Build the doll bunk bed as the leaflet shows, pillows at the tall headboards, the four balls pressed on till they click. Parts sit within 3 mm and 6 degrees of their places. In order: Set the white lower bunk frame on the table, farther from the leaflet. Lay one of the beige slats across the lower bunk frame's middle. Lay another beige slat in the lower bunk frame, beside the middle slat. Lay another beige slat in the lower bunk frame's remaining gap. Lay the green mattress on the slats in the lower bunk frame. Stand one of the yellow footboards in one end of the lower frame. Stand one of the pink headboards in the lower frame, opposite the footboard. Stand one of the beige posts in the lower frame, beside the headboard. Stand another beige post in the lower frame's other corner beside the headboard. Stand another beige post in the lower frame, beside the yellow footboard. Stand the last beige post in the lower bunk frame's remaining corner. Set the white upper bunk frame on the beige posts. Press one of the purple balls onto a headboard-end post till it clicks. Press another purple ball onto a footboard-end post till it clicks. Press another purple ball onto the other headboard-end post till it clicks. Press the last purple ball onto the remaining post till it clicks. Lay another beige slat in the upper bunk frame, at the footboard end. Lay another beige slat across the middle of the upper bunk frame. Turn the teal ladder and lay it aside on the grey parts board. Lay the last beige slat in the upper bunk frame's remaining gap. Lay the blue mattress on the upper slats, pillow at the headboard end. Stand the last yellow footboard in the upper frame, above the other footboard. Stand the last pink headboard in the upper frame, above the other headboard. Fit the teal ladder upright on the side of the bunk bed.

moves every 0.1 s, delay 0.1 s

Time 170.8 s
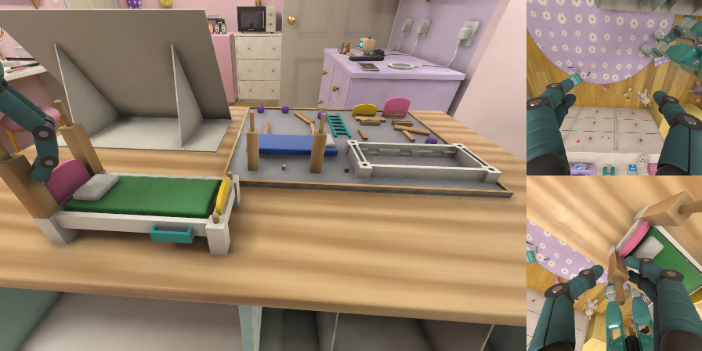C536 R431536304501600503581497559031t500476646i512523647m488523647e502464317 L398490192500600500600500493113t500566645i512436647m488436647e417439121 E454535

R506451502
R522459514500499500500
R539477526500498500500
R549490532499497500500
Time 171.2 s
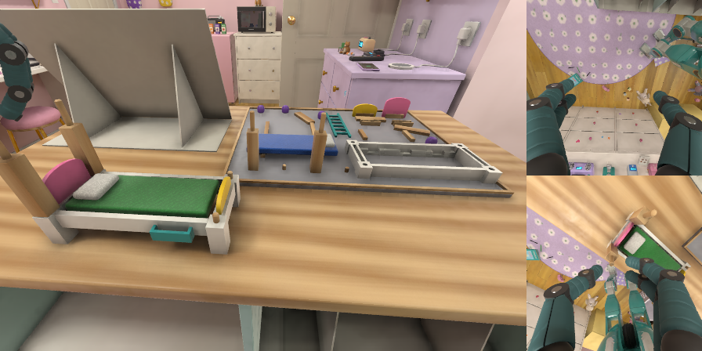C536 R435518307501600503580497559032t500475646i512524647m488523647e507453320 L398490192500600500600500493113t500566645i512436647m488436647e417439121 E454535

R552497533499497499500
R552501533499497499500
R551501532499497500500
R552500533499497500500
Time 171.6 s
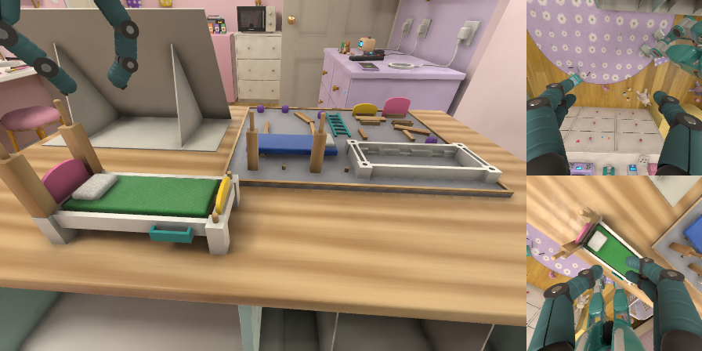C536 R457515321501600502578498563032t500475646i512524647m488523647e530450332 L398490192500600500600500493113t500566645i512436647m488436647e417439121 E454535

R551500533e552495508
R551503533500498499500e550495504
R550507532500497499500
R545518529499497499500
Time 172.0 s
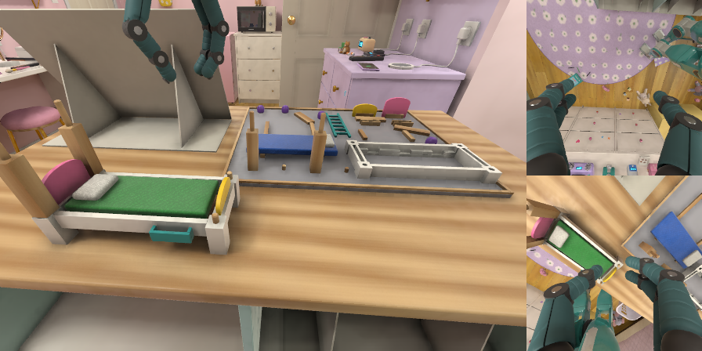C536 R479515335500600502576499566032t500475646i512524647m488523647e553449336 L398490192500600500600500493113t500566645i512436647m488436647e417439121 E454535

R537526525499498500500
R524529516500499500500
R510525507
R502515502
